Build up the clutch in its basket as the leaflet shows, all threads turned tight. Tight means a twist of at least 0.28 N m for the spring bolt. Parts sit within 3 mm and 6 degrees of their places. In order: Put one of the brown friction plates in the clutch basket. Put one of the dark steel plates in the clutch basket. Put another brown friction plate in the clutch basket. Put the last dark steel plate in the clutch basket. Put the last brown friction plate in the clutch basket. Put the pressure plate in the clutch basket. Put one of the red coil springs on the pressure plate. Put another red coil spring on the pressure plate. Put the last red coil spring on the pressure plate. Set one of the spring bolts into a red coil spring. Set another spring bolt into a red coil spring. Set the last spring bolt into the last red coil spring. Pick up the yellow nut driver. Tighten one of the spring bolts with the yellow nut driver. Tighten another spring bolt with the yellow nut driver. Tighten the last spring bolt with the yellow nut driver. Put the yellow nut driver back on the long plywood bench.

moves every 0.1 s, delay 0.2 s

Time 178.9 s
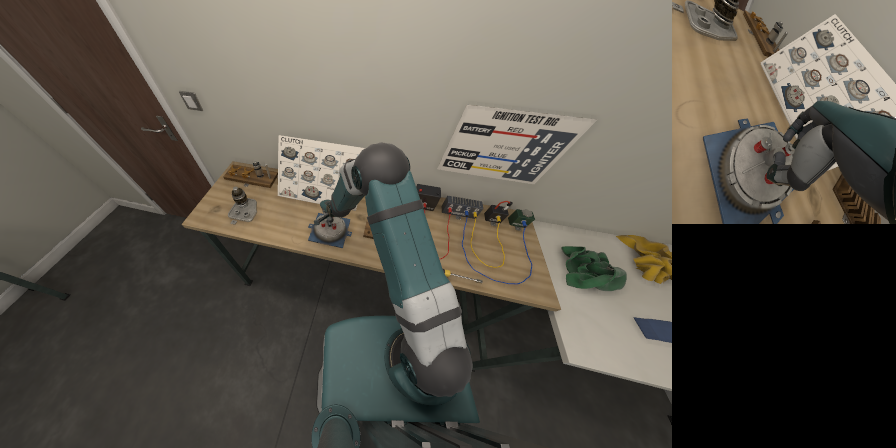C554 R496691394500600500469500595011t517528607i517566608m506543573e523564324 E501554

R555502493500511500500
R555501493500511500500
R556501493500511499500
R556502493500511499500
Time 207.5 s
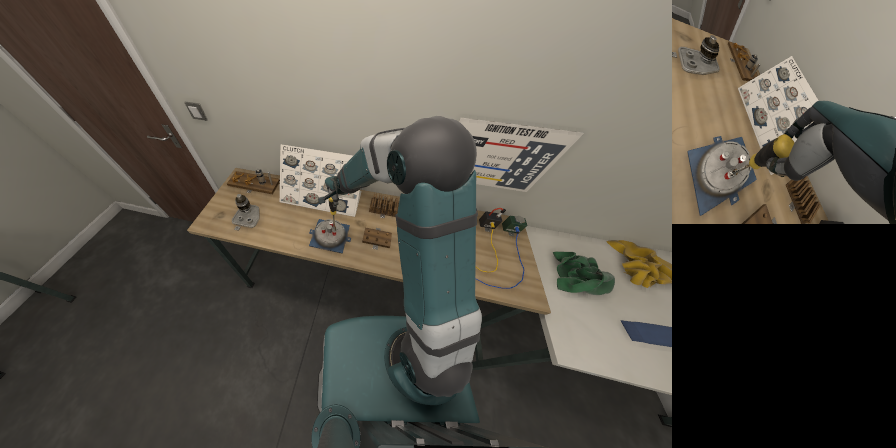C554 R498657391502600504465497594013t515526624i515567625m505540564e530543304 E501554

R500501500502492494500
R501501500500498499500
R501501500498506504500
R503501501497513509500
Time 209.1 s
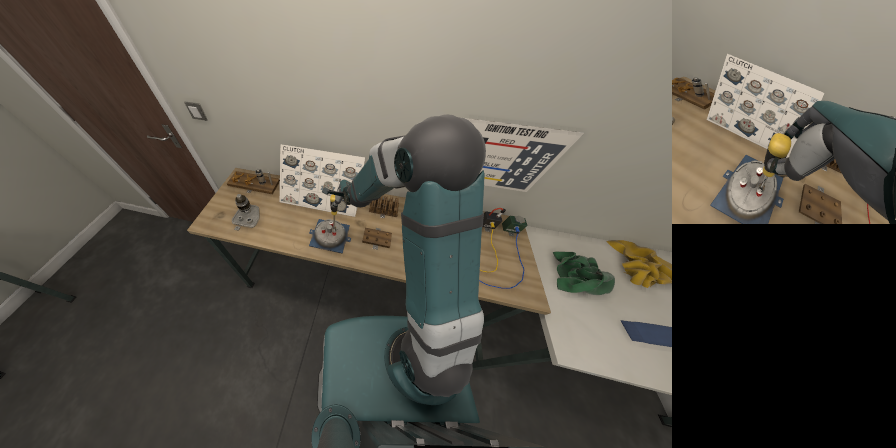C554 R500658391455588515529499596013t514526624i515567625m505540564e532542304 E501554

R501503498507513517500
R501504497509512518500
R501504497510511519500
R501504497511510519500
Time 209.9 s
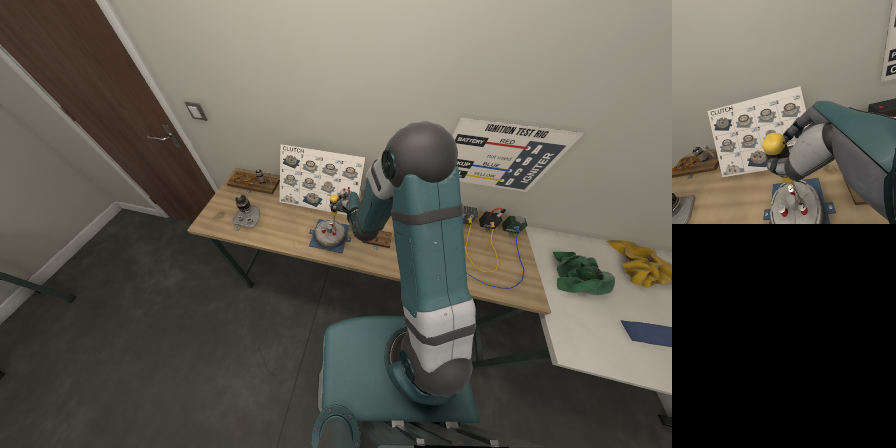C554 R501659390429552548556500583013t514526624i515567625m505540564e530550313 E501554

R500500500497498495500
R500500501498499497500
hold
hold
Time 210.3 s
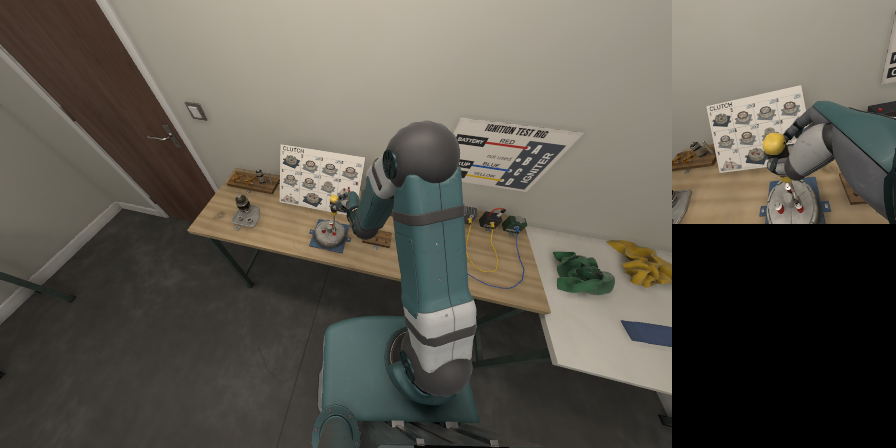C554 R501659390432558544554500584013t514526624i515567625m505540564e531548312 E501554

hold
R499501500t501508498i501492498
R499501500500500499500t501500500i500499500
Rt500498500i500502500
Rt500496500i500504500
R500501501500500500500t499490500i500511500m500501503
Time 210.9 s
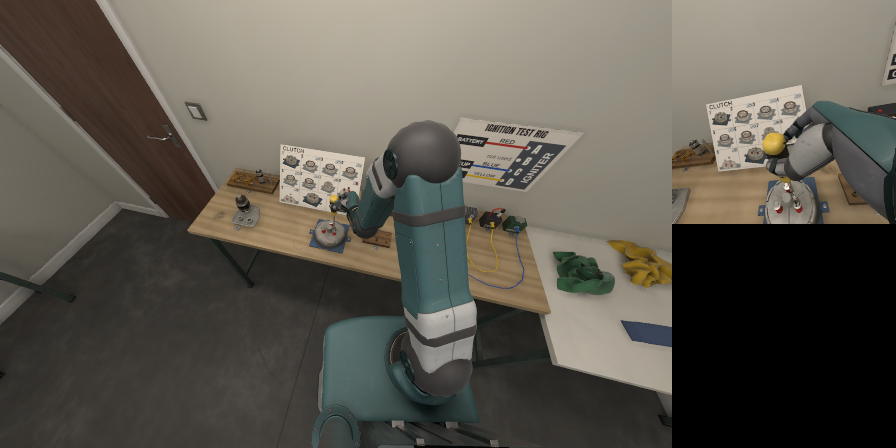C554 R500659390432559543553499585016t515524624i515568625m505540564e531548312 E501554

Rt500482500i500519500m501501505
Rt500486500i500515500m501502507
R500499500500499498500m500502506
R499498500499496492500m500502505
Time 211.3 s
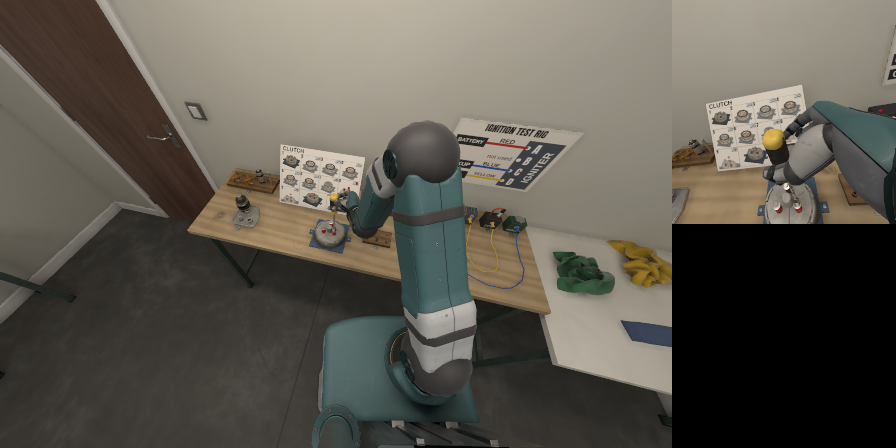C554 R500659390432559543553499585040t515508624i515586626m506542569e531549312 E501554

R498498501498491484500
R497497503496485475500
R496496504494479468500
R495496505491472462500
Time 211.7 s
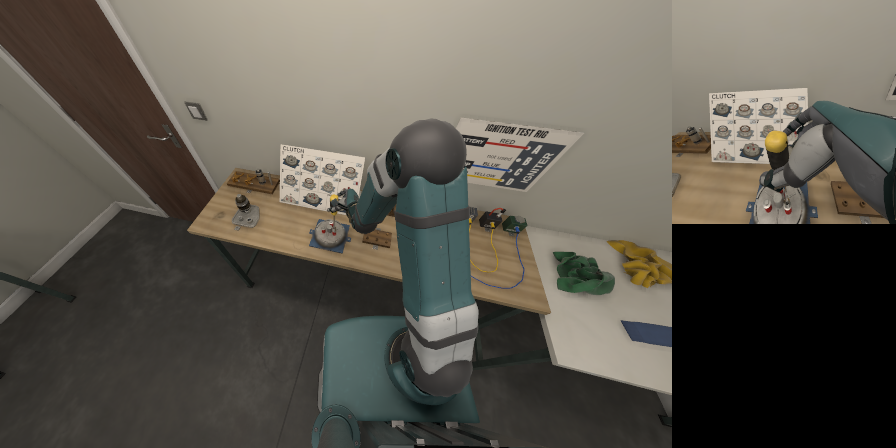C554 R500659390442575533541491591045t515506624i515587625m506543574e531546308 E501554

R494497505488467461500
R493498505486463462500
R493499504484459464500
R494499502483456467500
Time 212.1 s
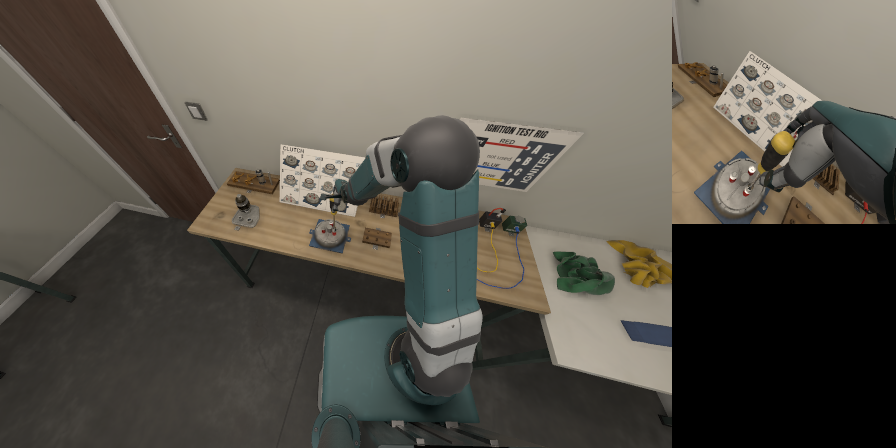C554 R499659391485599501490497599045t515506624i515588625m506543574e531544305 E501554

R494498501482454471500
R494495500482452475500
R495492498482450479500
R496488497484449483500
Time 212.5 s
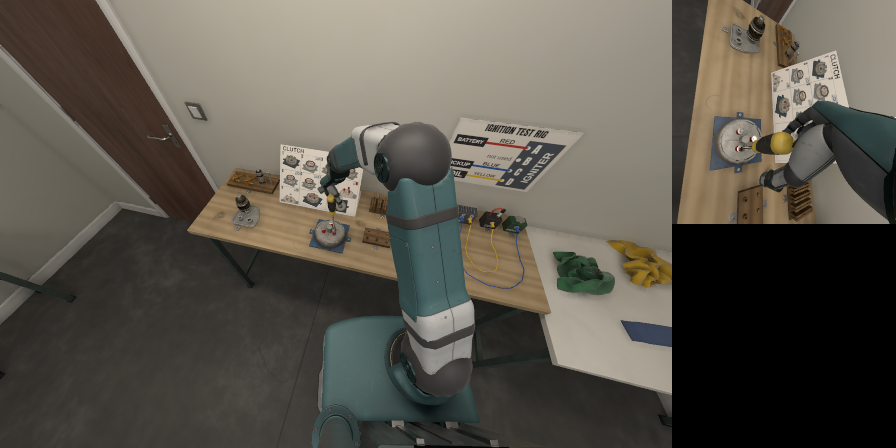C554 R499657392536592484436537568045t515506624i515588625m506543574e525551313 E501554

R498486496486449488500
R499484495490450492500
R501484495493450495500
R502485495496450497500
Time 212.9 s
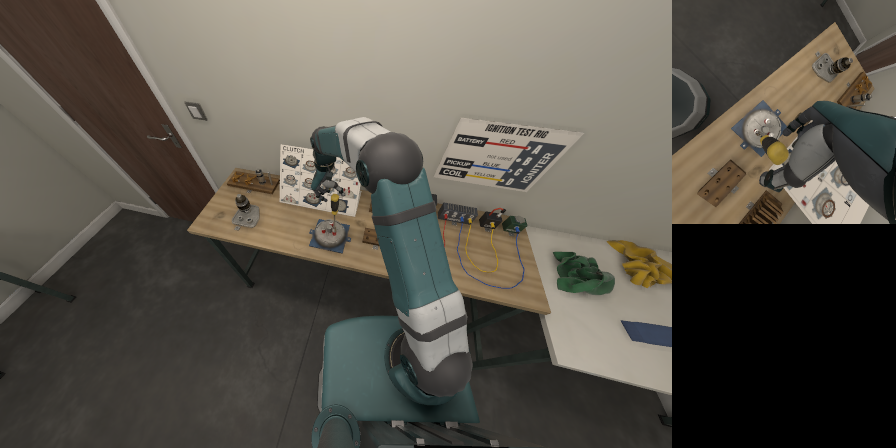C554 R498651391559581505419559500045t515506624i515588625m506543574e521556317 E501554

R502487495499451499500
R503490495500452500500
R505493496500452500500
R505497498500452500500
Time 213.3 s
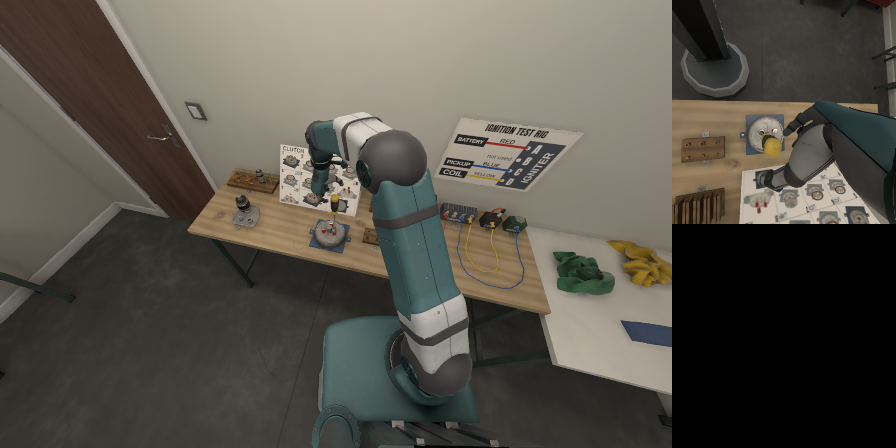C554 R499645390543580542442560445045t515506624i515588625m506543574e522551312 E501554

R505500499499453500500
R505500499499457500500
R504500499500462500500
R503500499500470500500
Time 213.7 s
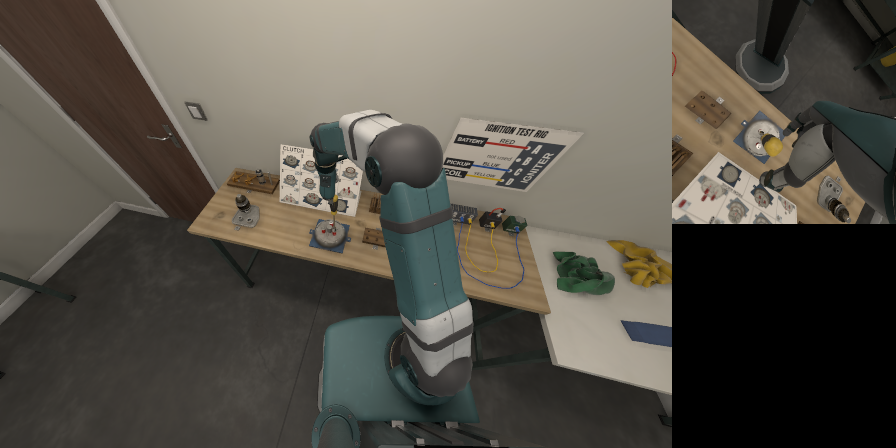C554 R499645390507580560491560421045t515506624i515588625m506543574e524547308 E501554

R503500500500479500500
R501500501500489500500
hold
R500500500
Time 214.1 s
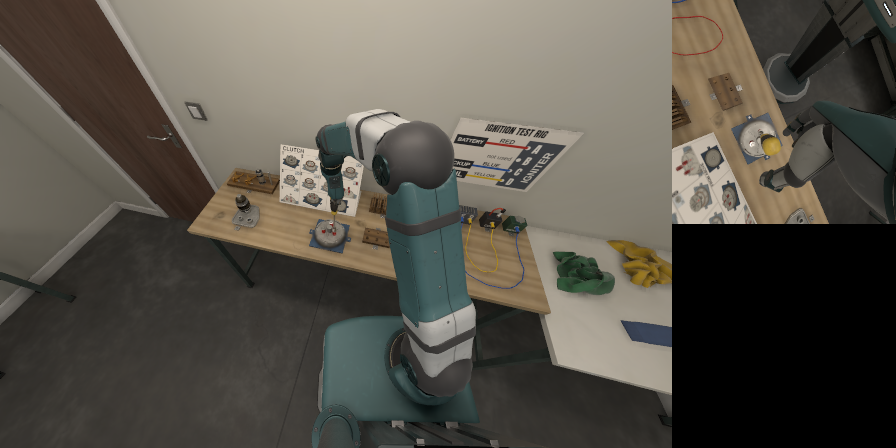C554 R499645390487580559517560422045t515506624i515588625m506543574e526546307 E501554

hold
hold
hold
Rt500498500i501503500m500500504
Rt500493501i504509501m499502521
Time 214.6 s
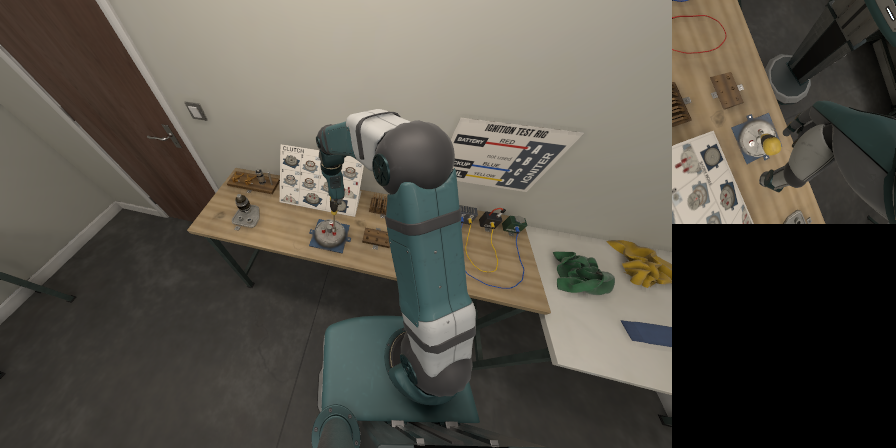C554 R499645390487580559517560422045t515506624i515588625m506543574e526546307 E501554

Rt500487500i506513500m498523542
Rt501485498i506511499m500555543
Ri505509498m501553527
Rm502536508
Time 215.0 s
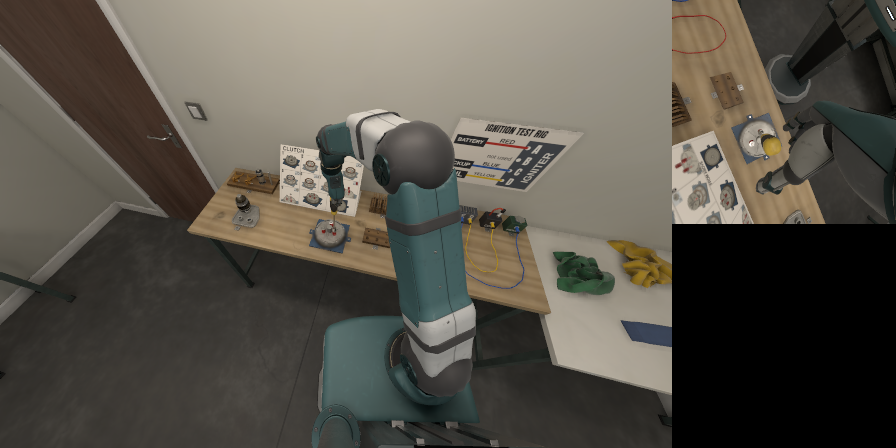C554 R499645390487580559517560422076t515493624i521601626m504567618e526546307 E501554

Rm501517500
hold
hold
hold
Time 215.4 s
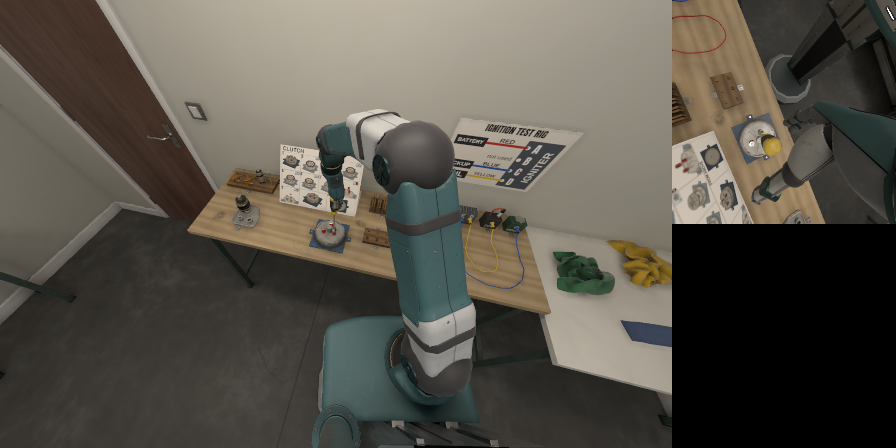C554 R499645390487580559517560422096t516488623i523606624m506605625e526546307 E501554

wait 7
R500501500t500508502i500494501m500495500
R500504500t500518502i500485501m500488500
R500510500i500486501m500488500
R501516501i501489500m500488500
R501521501i500495500m500495500
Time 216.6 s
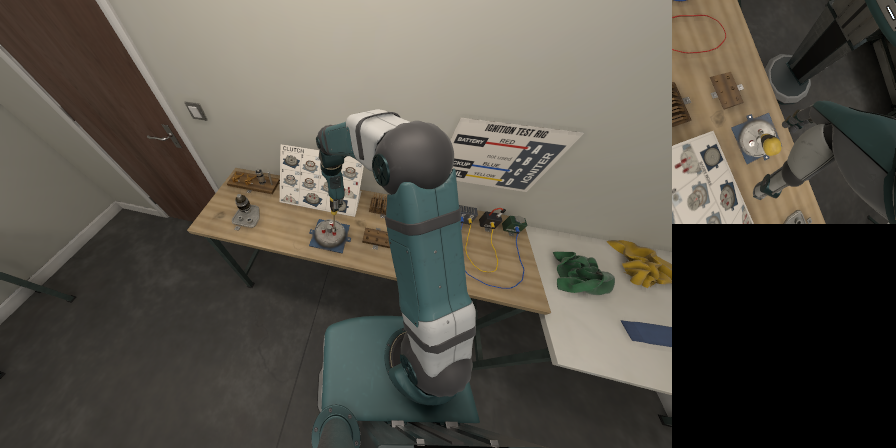C554 R499646390487580559517560422081t516500625i523594626m506598625e526547308 E501554

R501523501m500495500
R500522500t500503500m500499500
R500518500t500508500i500497500m500497500
R500511500t500502500i500498500
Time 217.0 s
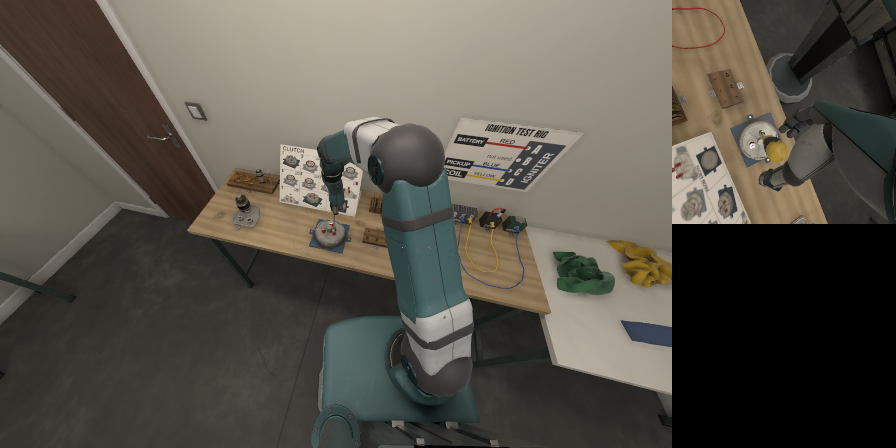C554 R500655391487580559517560422068t516506625i523588625m506589625e524550311 E501554

R501506500t500497500i500501500
hold
Ri500501500
hold
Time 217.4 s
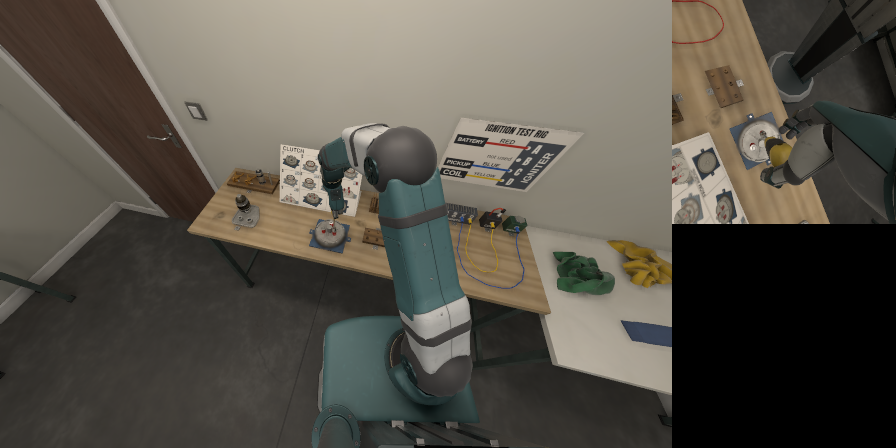C554 R500660391487580559517560422064t515508625i523587625m506587625e524551313 E501554

hold
Rt500503500i500495500m500495500
R500500500500501500500
Rt500503500i500496500m500495500
Rt500503500i500495500m500495500
Rt500503500i500495500m500495500
